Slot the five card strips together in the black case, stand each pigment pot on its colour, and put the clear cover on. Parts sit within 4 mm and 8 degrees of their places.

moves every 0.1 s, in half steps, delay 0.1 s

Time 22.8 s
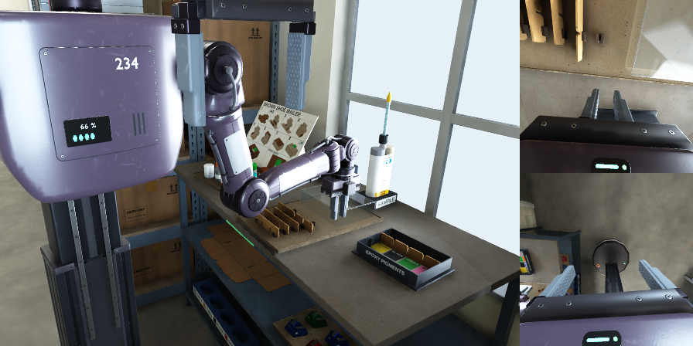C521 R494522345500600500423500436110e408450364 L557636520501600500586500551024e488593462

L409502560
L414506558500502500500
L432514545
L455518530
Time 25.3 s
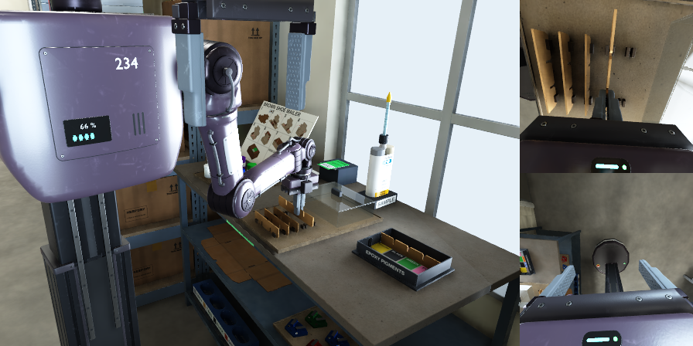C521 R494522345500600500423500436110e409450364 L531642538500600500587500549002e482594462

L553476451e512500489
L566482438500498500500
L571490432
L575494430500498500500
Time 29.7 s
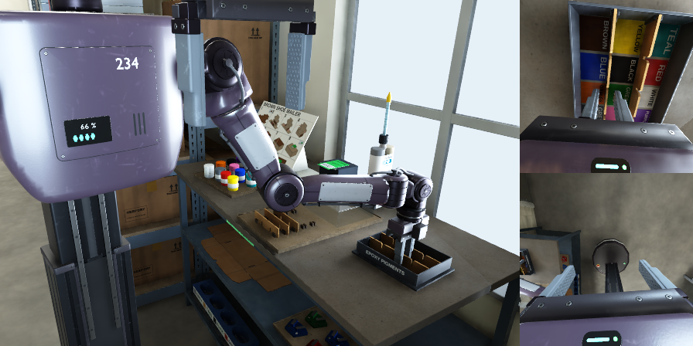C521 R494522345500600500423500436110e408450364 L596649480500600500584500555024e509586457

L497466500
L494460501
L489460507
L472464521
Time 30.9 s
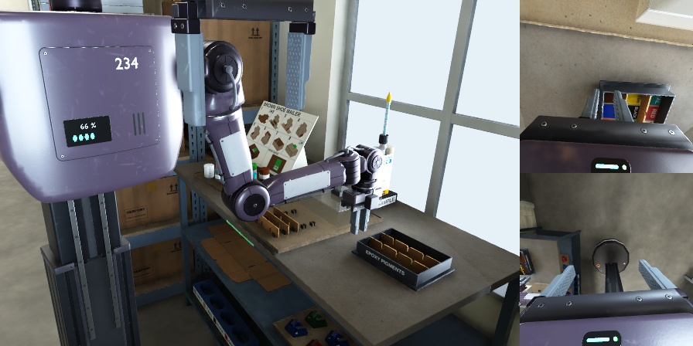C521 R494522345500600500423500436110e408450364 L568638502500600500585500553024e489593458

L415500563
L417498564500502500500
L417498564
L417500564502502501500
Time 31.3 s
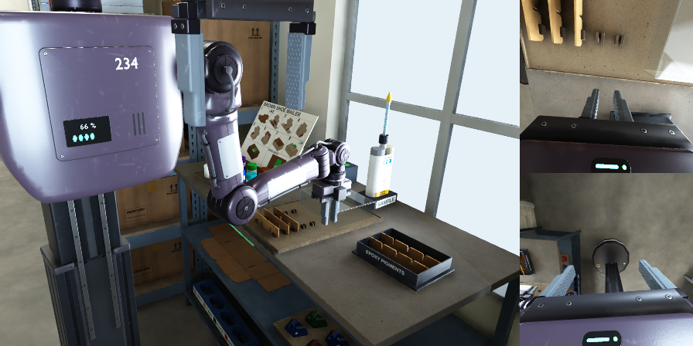C521 R494522345500600500423500436110e408450364 L549638516501600500586499552024e482595456

L418498562502502501500
L418498562
L421500559500502500500
L436504546
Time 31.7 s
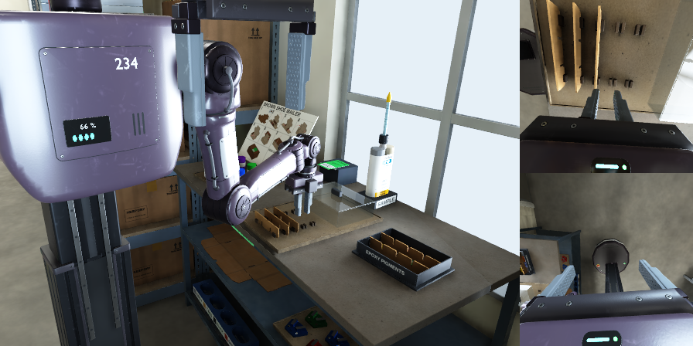C521 R494522345500600500423500436110e408450364 L531638529500600500586500550024e479595456

L456508531
L479506516
hold
hold
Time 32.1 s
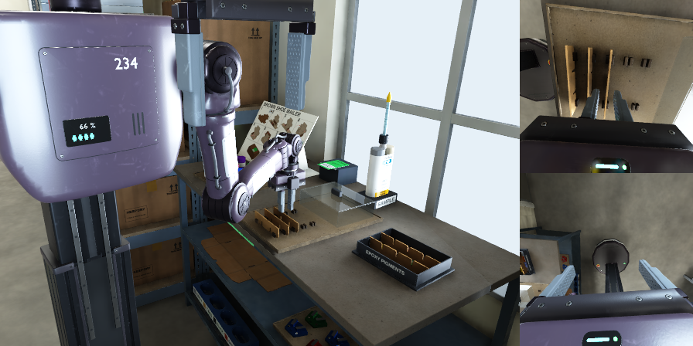C521 R494522345500600500423500436110e409450364 L521639537500600500587500550024e479595458

hold
L497516503
L497532503
L499538502
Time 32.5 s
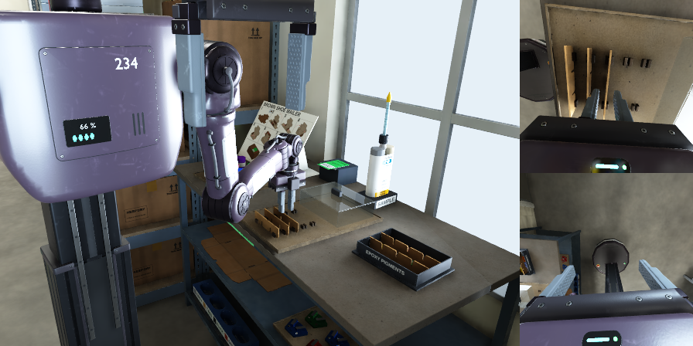C521 R494522345500600500423500436110e409450364 L521641537500600500587500550024e479595458

L499534502500500500476
L497520500
hold
hold
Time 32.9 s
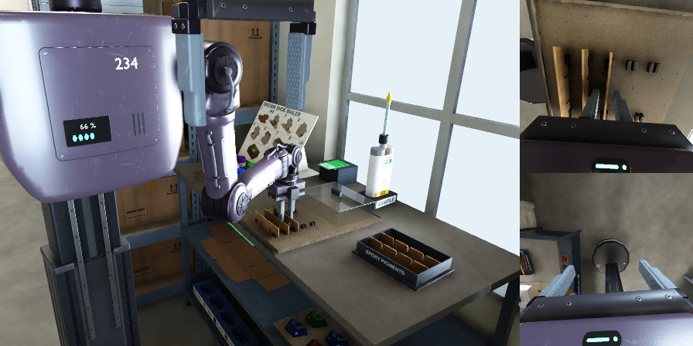C521 R494522345500600500423500436110e409450364 L521648537500600500587500550024e478595458

hold
hold
hold
hold
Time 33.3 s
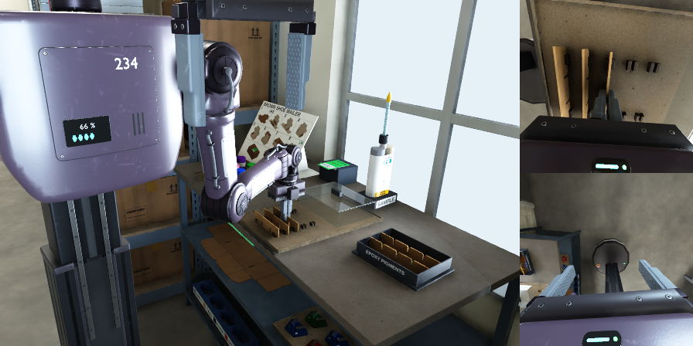C521 R494522345500600500423500436110e409450364 L521648537500600500587500550002e478595458

hold
L497480500
L498460499500502500500
L501458498500504500500
L506466492500508500500
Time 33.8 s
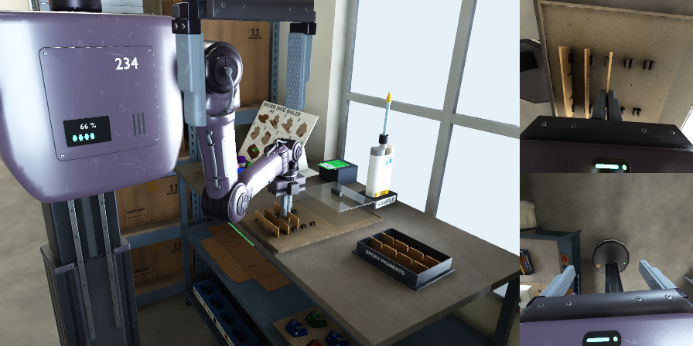C521 R494522345500600500423500436110e409450364 L521643537500600501587500549002e478595458

L524472471500520500500
L540478450500530500500
L548486438500534500500
L550492435498534499500e510500475
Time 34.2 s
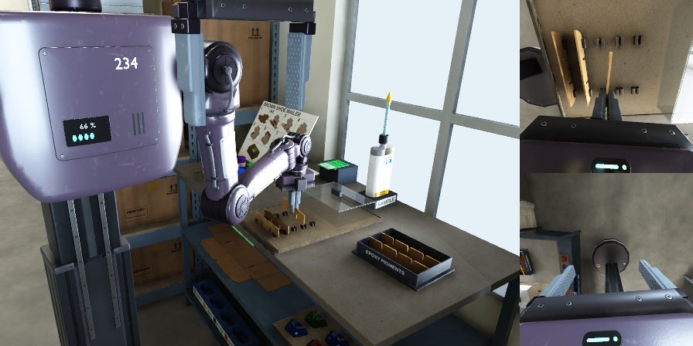C521 R494522345500600500423500436110e409450364 L528637529500600501594500533002e478595456

L547494443498532499500
L540498450498528499500
L532500461500522500500
L529498464500520500500
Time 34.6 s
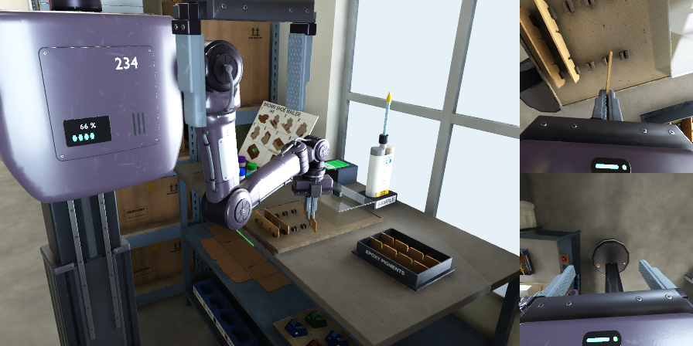C521 R494522345500600500423500436110e409450364 L539637517500600501599500511002e479595451

L540496458498526499500
L553498448498532499500
L561498444500536500500
L563498445500536500500
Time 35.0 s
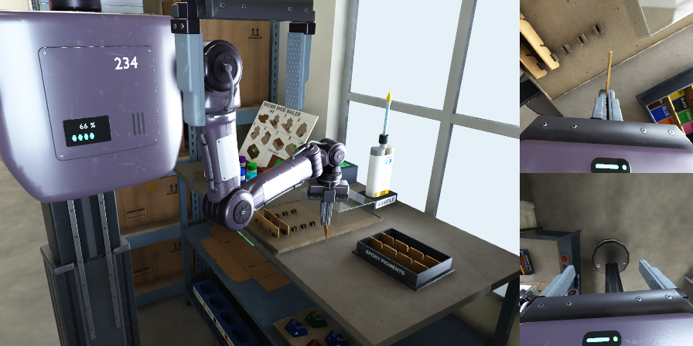C521 R494522345500600500423500436110e408450364 L549637507500600500599500489002e481595450

L565498449498536499500
L566498453498536499500
L569498456498534499500
L571498457500536500500
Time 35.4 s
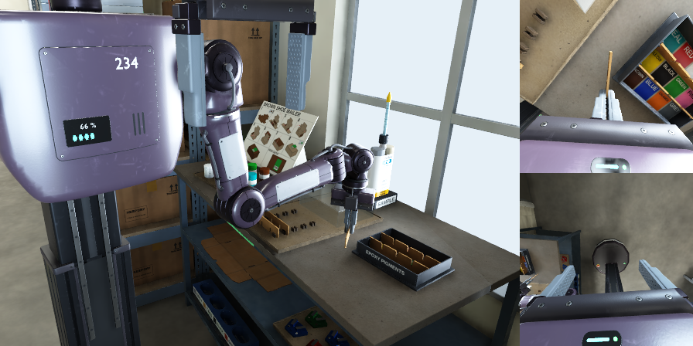C521 R494522345500600500423500436110e408450364 L565637496500600500592500461002e486594452

L571498460500536500500
L570498462498534499500
L570496464498534499500
L564496469500532497500
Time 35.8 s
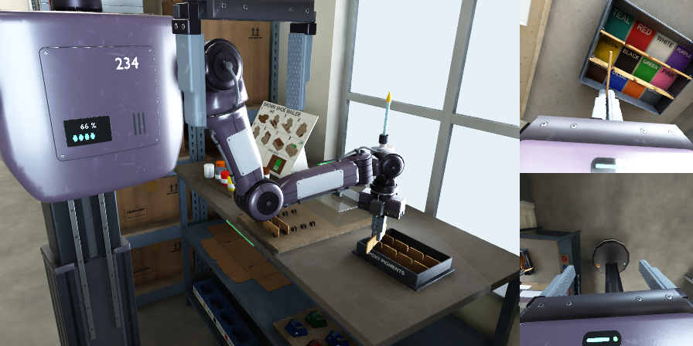C521 R494522345500600500423500436110e408450364 L582637487499600500578500438002e497591455

L546496478500524497500
L537498483498518499500
L549498478500522500500
L564498472501528498500
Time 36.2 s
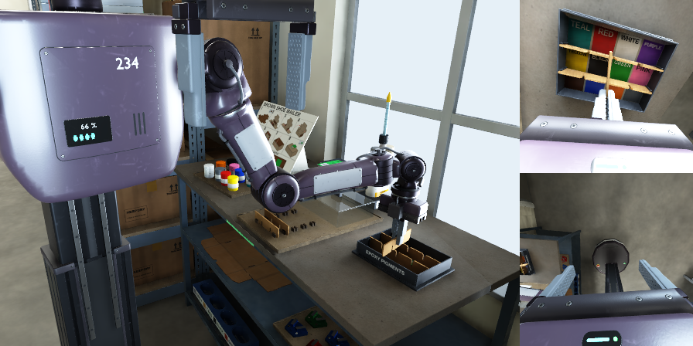C521 R494522345500600500423500436110e408450364 L593637482500600500565500424002e506587457

L560502474498522499500
L545506480498510499500
L523502491
L504498498
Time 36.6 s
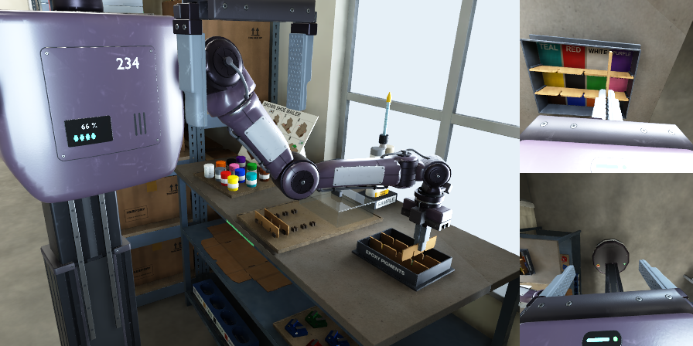C521 R494522345500600500423500436110e408450364 L606638477499600500554500416002e517580460

hold
hold
hold
hold
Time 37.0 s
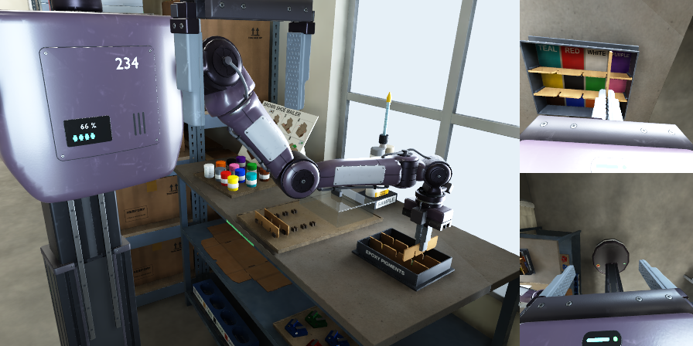C521 R494522345500600500423500436110e408450364 L606638477500600500555500416002e517579460

L497514500
L494530501
L494534501
L497530500501500498500
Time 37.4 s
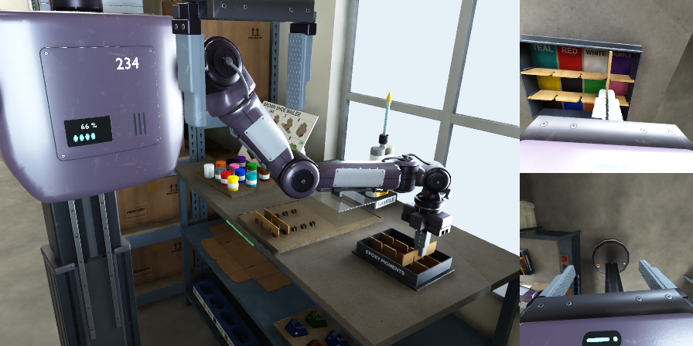C521 R494522345500600500423500436110e408450364 L605643477500600500555500416002e517579461

L497530500
L496528499
L497516500e510490510
L497504500e509492508
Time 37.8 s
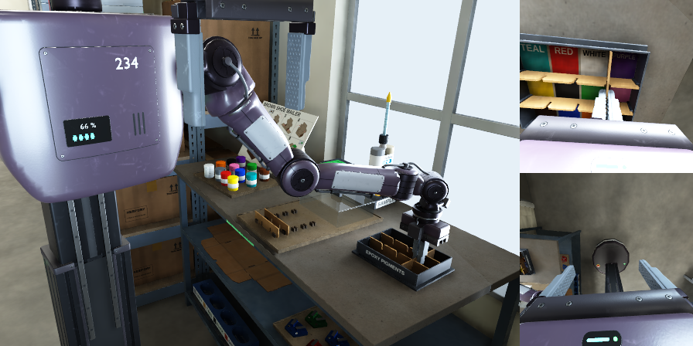C521 R494522345500600500423500436110e408450364 L605649477500600500555500416002e518579462

hold
hold
L497502500500500500522
hold
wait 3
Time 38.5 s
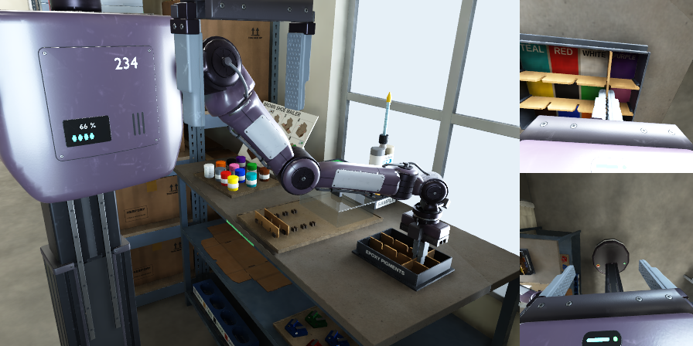C521 R494522345500600500423500436110e408450364 L605649477500600500555500416002e518578463

hold
hold
hold
hold
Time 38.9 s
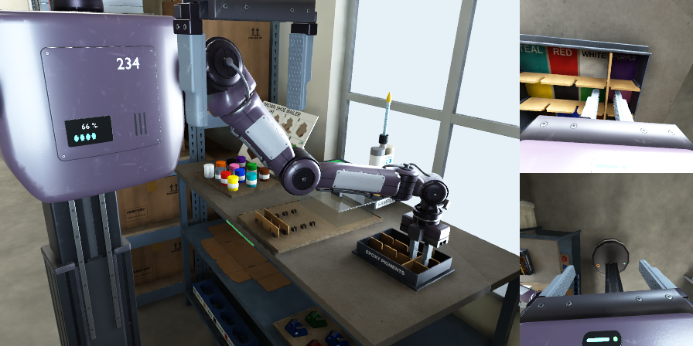C521 R494522345500600500423500436110e408450364 L606650477500600500555500416024e518578463

hold
hold
L497480500
L496464499500498500500
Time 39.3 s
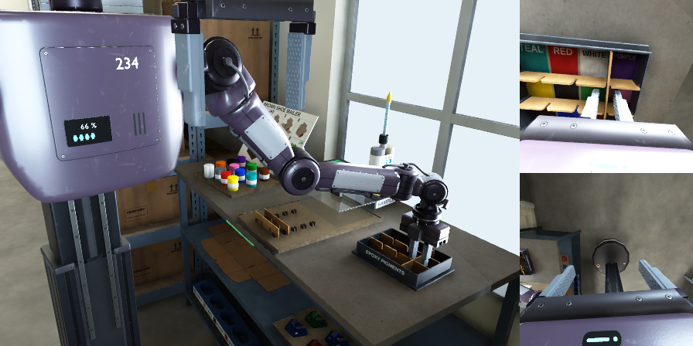C521 R494522345500600500423500436110e408450364 L605650477500600500555500416024e518578463

L492458501500492500500
L485458506500486500500
L466464519500478500500
L445474533500470500500
